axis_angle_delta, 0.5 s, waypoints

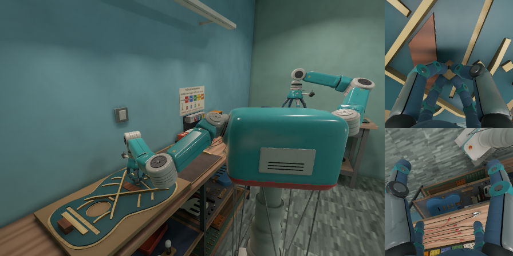R 371 -195 346, 0 0 -100, 0 100 0, 126, tips 0 -73 123, 72 0 123, 0 72 123, -72 0 123. L -37 649 68, 0 1 -100, 94 34 1, 12, tips 0 13 123, 12 0 123, 0 -13 123, -14 0 123. Base. Camera -768 257 556, 95 14 -28, 14 -99 -2

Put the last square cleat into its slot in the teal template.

right position: 0.0 0.0 0.0
left position: 0.1 0.0 -1.3; rotation: -0.06 0.00 -1.00 0.5; gripper: 0.0; thumb: 0.0 -0.2 -0.1; index: -0.5 0.0 -0.2; middle: 0.0 0.4 -0.2; ring: 0.3 0.0 -0.1
base: 0.0 0.0 0.0
